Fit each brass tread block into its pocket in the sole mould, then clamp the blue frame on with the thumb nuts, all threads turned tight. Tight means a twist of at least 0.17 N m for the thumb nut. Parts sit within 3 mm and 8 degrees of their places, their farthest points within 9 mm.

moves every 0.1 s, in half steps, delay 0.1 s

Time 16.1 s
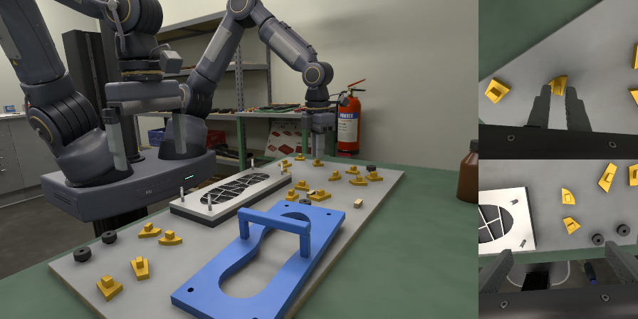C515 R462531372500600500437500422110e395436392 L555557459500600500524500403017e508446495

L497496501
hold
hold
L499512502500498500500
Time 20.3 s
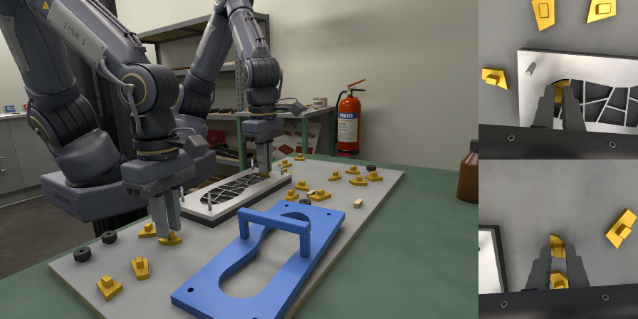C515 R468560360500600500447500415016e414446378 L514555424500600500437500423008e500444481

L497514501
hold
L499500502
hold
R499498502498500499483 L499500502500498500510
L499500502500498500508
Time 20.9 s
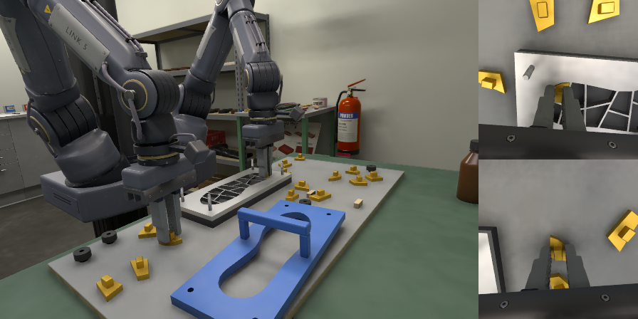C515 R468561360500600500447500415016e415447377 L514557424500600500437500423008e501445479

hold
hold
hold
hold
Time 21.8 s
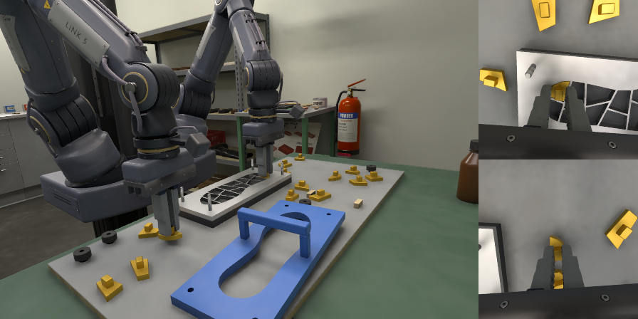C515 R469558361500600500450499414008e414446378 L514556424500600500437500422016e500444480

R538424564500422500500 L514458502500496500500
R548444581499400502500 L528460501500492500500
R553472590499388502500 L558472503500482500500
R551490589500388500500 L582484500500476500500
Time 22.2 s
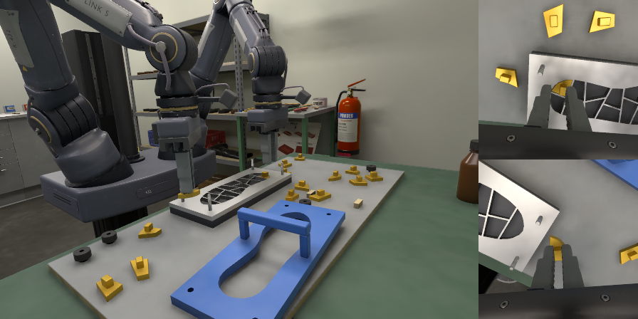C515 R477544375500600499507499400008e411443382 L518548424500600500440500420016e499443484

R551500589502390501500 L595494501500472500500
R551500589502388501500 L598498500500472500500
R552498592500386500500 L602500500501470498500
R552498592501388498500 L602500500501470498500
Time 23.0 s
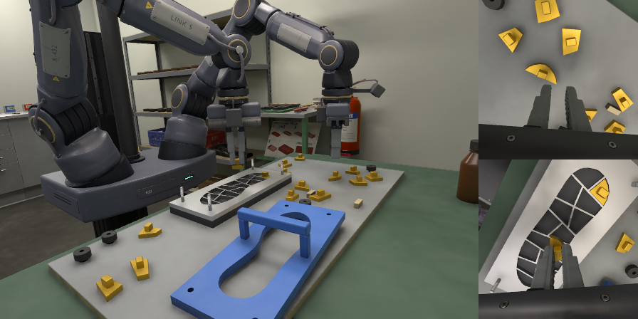C515 R499544411499600499600501509008e432451382 L559548423499600500478500402016e512454477

R547518583500394500500 L593530500500472500500
R542530574500406500500 L579530499498476499500
R528540551501436498500 L554524501499484497500
R512538527501466498500 L533518499501490498500
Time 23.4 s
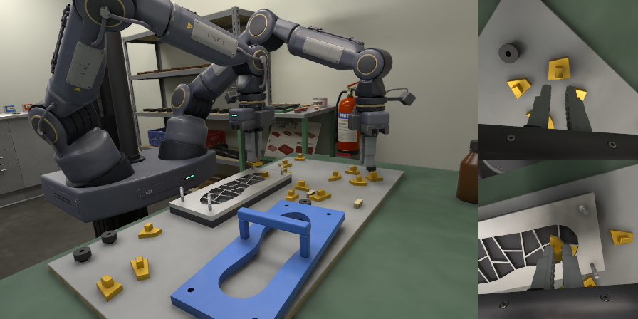C515 R508549427499600499570501571008e447461385 L578554423499600500496500400016e521466472

R502528510501486498500 L515510500
R499514502 L504506500
R498506499
hold
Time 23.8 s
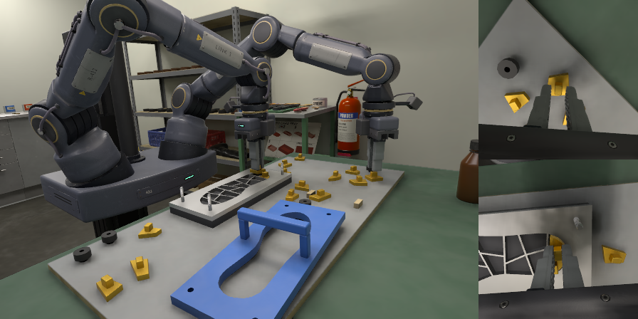C515 R509554429500600500563500578008e452465386 L581557423500600500499500400016e524471470

hold
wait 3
R496498498
hold
hold
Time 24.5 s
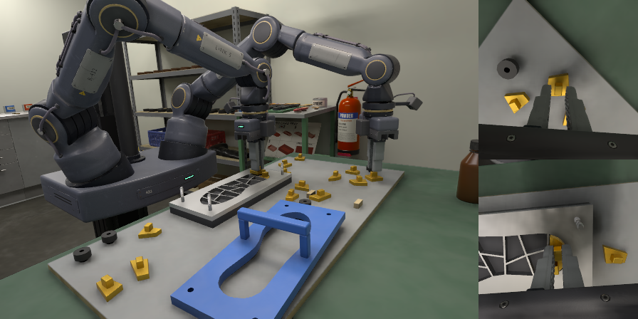C515 R509555429500600500563500577008e452465386 L581557423500600500499500400016e524471470

hold
R498500499 L497510501500498500500
R498502499 L497520501
R498512499 L497522501
R498518499 L498514499
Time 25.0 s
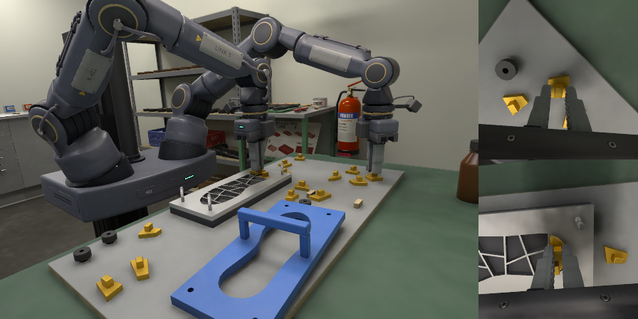C515 R509555429500600500563500577008e452465385 L581559423500600500500500400016e524472470

R496514500
hold
L497498501
hold
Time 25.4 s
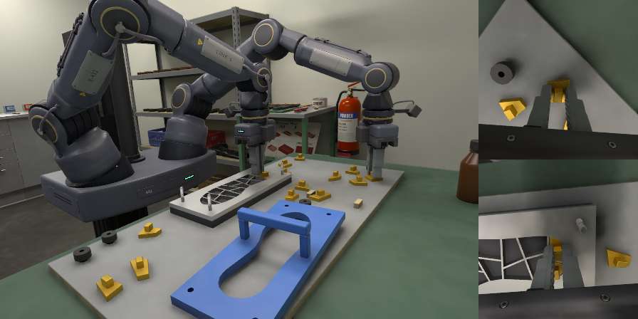C515 R509557429500600500563500577008e453466385 L581561423500600500500500400016e524473469

hold
hold
R498498499
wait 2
R497498501
R497498501500500500510 L498498499498500499483
R497498501500500500508
L497498501500500500500
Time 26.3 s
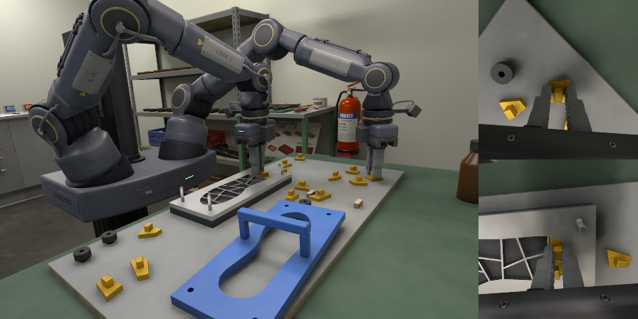C515 R509557429500600500563500577008e453466385 L581561423500600500500500400016e524473469

hold
hold
hold
hold
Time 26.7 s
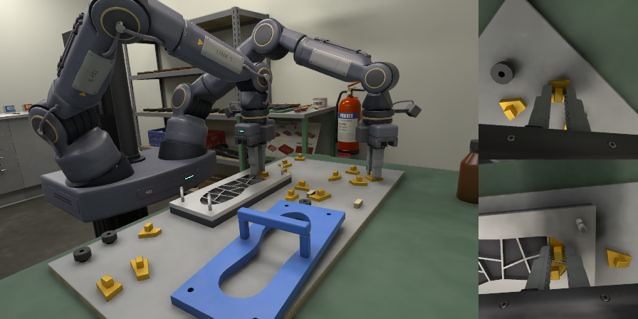C515 R509557429500600500563500577016e453466385 L581561423500600500500500400009e524473469

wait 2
R498496499 L497496501
R496492498 L497490501
R493478495 L494476500
R488460486500502500500 L484462496500502500500
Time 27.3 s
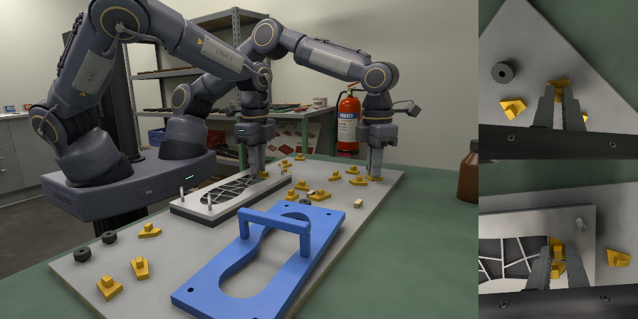C515 R509557429500600500563500577016e452466385 L581561423500600500500500400008e524472470

R475452457500508500500 L452456491500510500500
R457456421500514500500 L414460483500518500500
R440472394500518500500 L383472474500524500500
R433486381500520500500 L366486472500526500500
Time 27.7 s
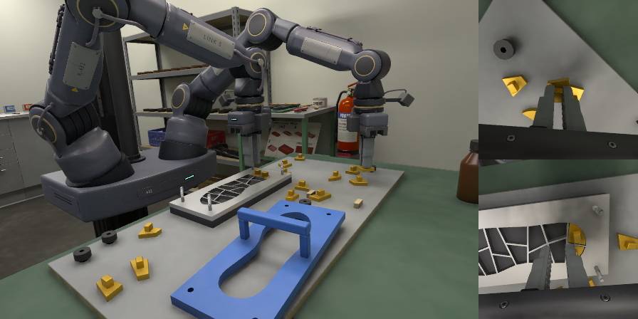C515 R505548420500600500567500574016e444461381 L572553422500600500493500400008e519464471

R429496375500520500500 L360496471500528500500
R430498377500520500500 L360498471500528500500
R430498377500520500500 L360498471500528500500
R431500375500522500500 L358498472500528500500
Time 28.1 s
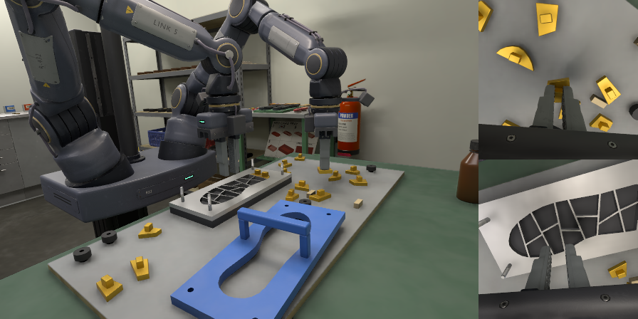C515 R491547396500600500577500564016e424455372 L545552416500600500475500403008e508453472

R431500375499522502500e421496477 L360498471499528502500
R432500378499520502500 L364498473499528502500
R432508378500520500500 L362498472500528500500
R431522380500520500500 L362496472500528500500
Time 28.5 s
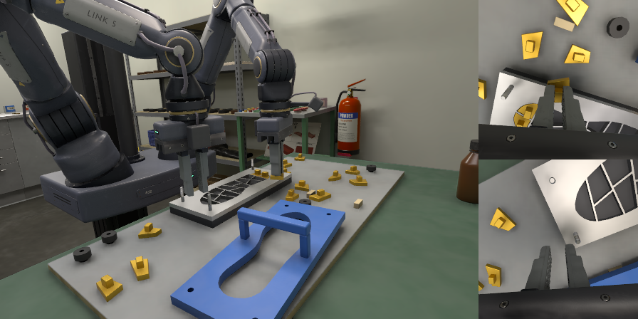C515 R477547370500600500586500552016e407454367 L516552409500600500456500410008e498447470

R437534387498520499500 L374498475502526501500
R445542399497518501500 L387500479501522503500
R461538429497512501500 L421506486499516502500
R480524465 L459514494
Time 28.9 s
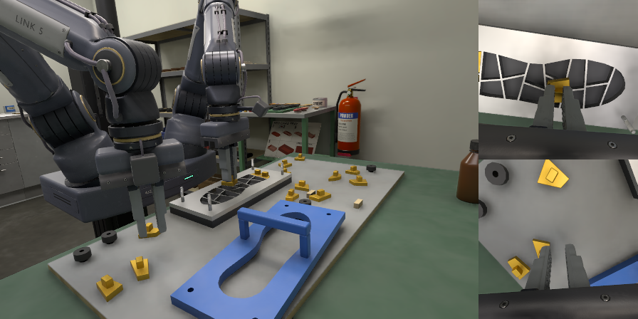C515 R464553346500600500592500539016e398456364 L490552404500600500440501420008e489445465

R493508491498502499500 L487512501500504500500
R500502500 L497506503
hold
hold
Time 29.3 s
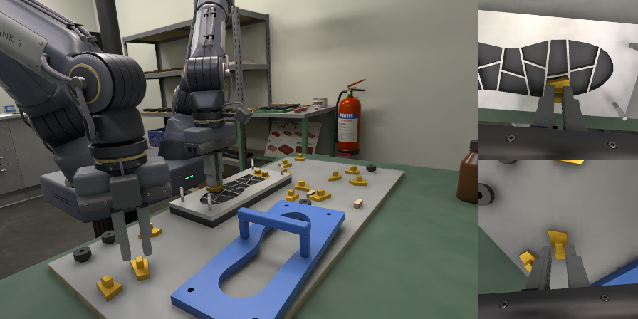C515 R462557341500600500593500537016e397458362 L485554403500600500437500423008e487445463

hold
hold
L501498503
R502496505 L502498505
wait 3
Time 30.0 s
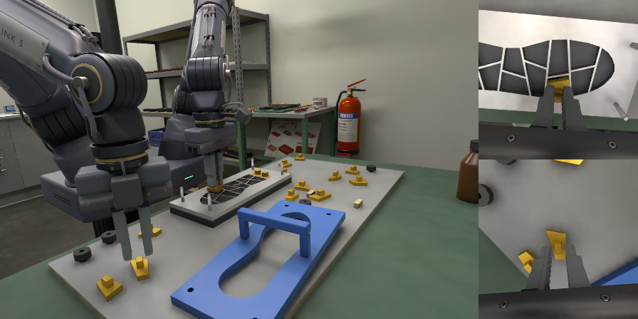C515 R462557342500600500593500537016e398458362 L485554403500600500437500423008e487445463

R499510502 L500500500
R499520502 L500504500498498499500
R499522502 L500514500
R499514502 L499518502
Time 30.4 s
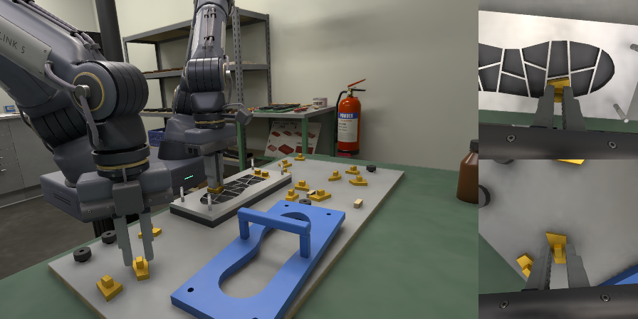C515 R462560341500600500593500537016e398459361 L485555403500600500437500422008e487445463

R499506502 L499514502
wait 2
R499498502500500500483 L499502502500500500510
L499502502500500500508
hold
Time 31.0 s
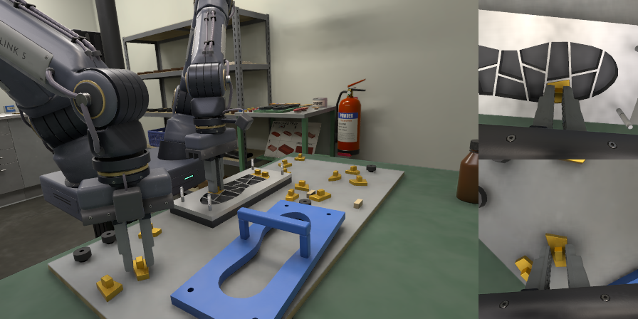C515 R462561341500600500593500537016e399460360 L485557403500600500437500422008e487446461

hold
hold
hold
R501496503 L501498503
R501490503 L501492503
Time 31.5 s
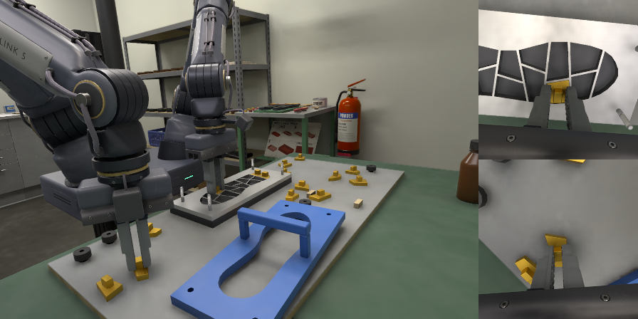C515 R462561341500600500593500537009e399460360 L485558403500600500437500422016e487446461

R502476505500502500500 L502484505500502500500
R506450516500514500500 L506468511500508500500
R513428531500532500500 L513456521500516500500
R524426560500564500500 L528456538500532500500
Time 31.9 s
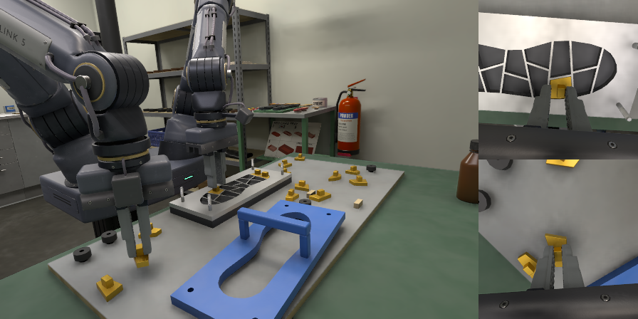C515 R463554343500600500595500530009e398457362 L486553404500600500434500425016e487445463

R533440581500590500500 L541464557500548500500
R540462595500606500500 L557478576500566500500
R543482599502612501500 L567488589500578500500
R543496599502614501500e542486524 L571496593500582500500
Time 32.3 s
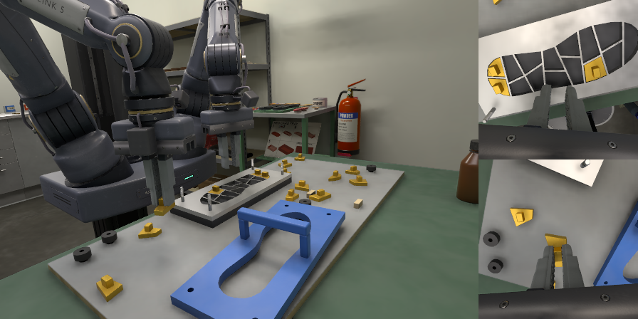C515 R470544359500600500595500468009e401449372 L495547416500600500411500454016e493441477

R542500600500616500500 L571498593500584500500
R540498600500614500500 L568500590500582500500
R541498598500612500500 L568500590501582498500
R541500598500612500500 L568502590501582498500
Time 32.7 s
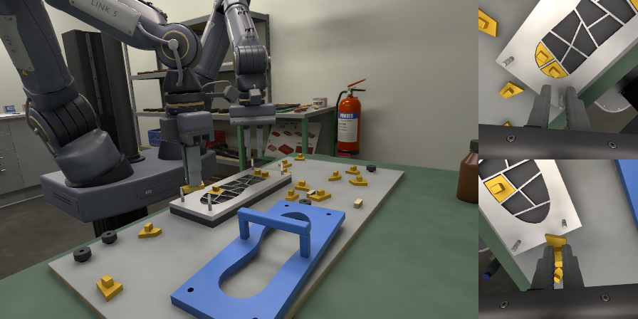C515 R479544380500600500542500409009e410445378 L510547435500600499401500511016e499440494

R539502597500612500500 L568504590501582498500
R541512598501614498500 L568514592500582500500
R538524590501604498500 L564524586500576500500
R529538569501580498500 L553534570501564498500
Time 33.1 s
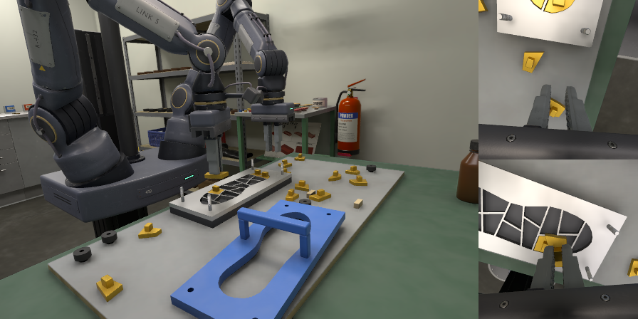C515 R487546399500600500466500406009e422443387 L524549453500600499422500563016e500440508

R518542545500554500500 L539538551501550498500
R506534522502528501500 L522532531501532498500
R500518506 L511520515501516498500
L502510505
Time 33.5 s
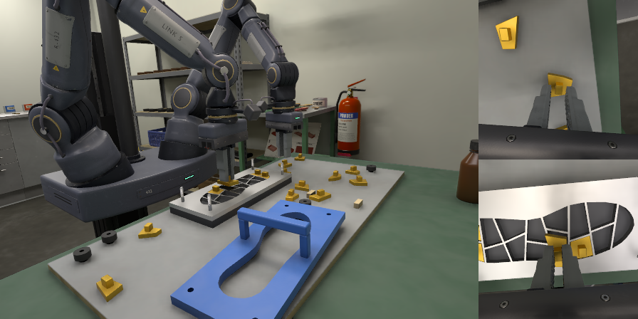C515 R491554408499600500437500423009e432445394 L531556463500600499445500583016e503443512

hold
hold
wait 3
R496500498 L496498498
hold
